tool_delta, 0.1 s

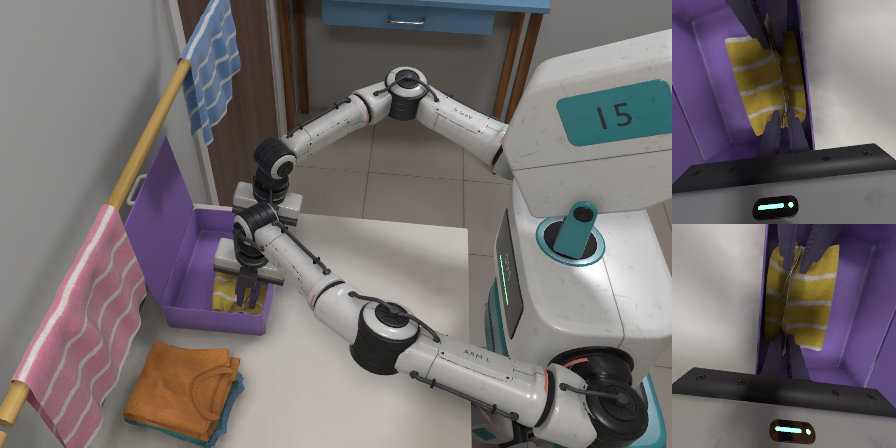R -165 1024 847, -20 98 -5, -97 -19 12, 9. L -181 1024 722, -18 98 10, 97 19 -13, 13. Base. Camera 1054, 0 74 67, 100 0 0

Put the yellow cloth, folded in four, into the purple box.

R500500500500500500505 L500500500500500500501 B500500500
